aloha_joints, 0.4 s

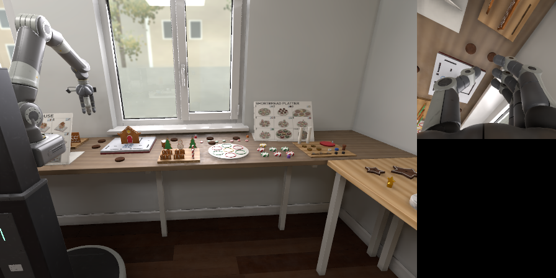R joints 10 22 13 98 -21 66 -41, 624 11 245, 8 4 -100, 90 43 9, 24, tips 0 -25 176, 30 22 178, 0 23 178, -30 23 178. Torso joints 766. Base. Camera -807 -710 505, 95 -5 -32, -6 -100 -1
[0.175, 0.381, 0.219, 1.703, -0.366, 1.152, -0.709, 0.16, 0.000, -0.025, 0.176, 0.030, 0.022, 0.178, 0.000, 0.023, 0.178, -0.030, 0.023, 0.178, 0.766, 0.000, 0.000, 0.000]

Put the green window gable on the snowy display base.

[0.125, 0.399, 0.218, 1.681, -0.379, 1.154, -0.626, 0.16, 0.000, -0.024, 0.176, 0.030, 0.022, 0.178, 0.000, 0.022, 0.178, -0.030, 0.022, 0.178, 0.766, 0.000, 0.000, 0.000]
